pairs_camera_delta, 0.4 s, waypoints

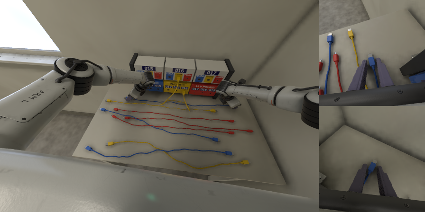R 481 -6 694, 65 30 70, 25 78 -57, 30. L -211 -58 733, -58 31 75, 31 -77 56, 27. Base. Camera 576, 0 -59 -81

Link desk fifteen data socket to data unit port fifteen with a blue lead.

R: position x=+1 y=+0 z=+1 rotation rx=+0.0 ry=+0.0 rz=+0.0 | L: position x=+0 y=+0 z=+0 rotation rx=+0.0 ry=+0.1 rz=+0.0 grip=-18
